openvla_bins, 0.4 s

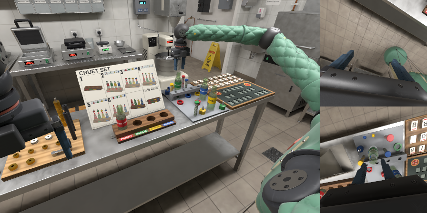R 122 -247 1043, 0 84 54, 89 -25 39, 42. L -235 114 301, 0 84 54, 77 -35 54, 110. Base. Camera 1402, 0 -84 -54

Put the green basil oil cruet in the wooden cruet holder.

128 130 130 128 128 128 96 128 128 128 128 128 128 255 128 128 128
